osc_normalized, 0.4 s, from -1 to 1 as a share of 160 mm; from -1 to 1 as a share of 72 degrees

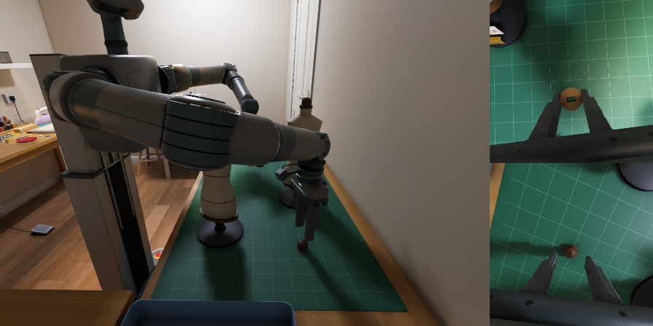R 653 -195 68, 0 -1 -100, -34 94 -1, 54. L 449 278 75, 6 -29 -96, -98 -18 0, 39. Base. Camera 563 -780 528, -13 91 -40, 99 13 -2

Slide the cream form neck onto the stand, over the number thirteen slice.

[0.000, 0.000, 0.000, 0.000, 0.000, 0.000, 0.16, -0.039, -0.422, 0.407, 0.000, -0.004, -0.049, 0.55, 0.000, 0.000, 0.000]
